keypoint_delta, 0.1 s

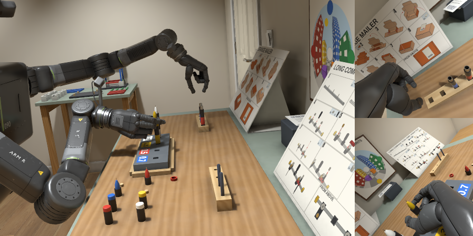R -82 259 1034, 86 28 42, 44 0 -90, 14, tips 15 26 124, 15 66 126, 6 44 75, -10 41 64, -22 40 57. L 58 232 1351, 0 100 0, -100 0 0, 13, tips 15 -27 125, 15 -67 125, 6 -43 74, -10 -40 66, -21 -39 60. Base. Camera 371, -2 24 97, 100 10 0

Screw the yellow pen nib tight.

R500500500502500496498500504t500500500i500500500m500500499r500500501l500499502 L500500500505500500496500500t500500500i500500500m500500500r500500500l500500499 B500500500
